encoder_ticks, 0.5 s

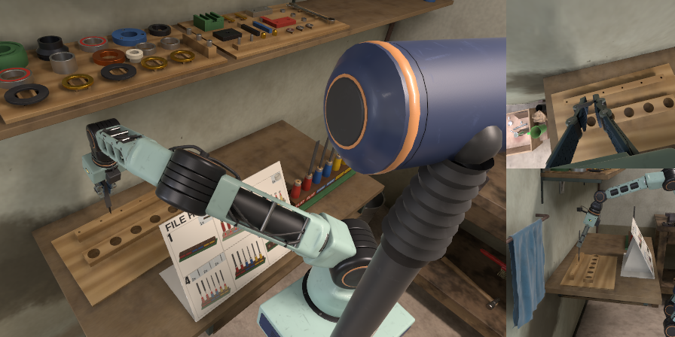R joints -59 58 -53 75 49 47 -6, 655 313 185, 37 5 -93, 13 -99 0, 15. Torso joints 418. Base. Camera -155 450 942, 57 -50 -65, -59 -80 9
1376,2709,1440,2901,2604,2588,1982,15,418,0,0,2048

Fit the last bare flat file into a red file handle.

1369,2544,1438,3171,2609,2484,1796,0,418,0,0,2048
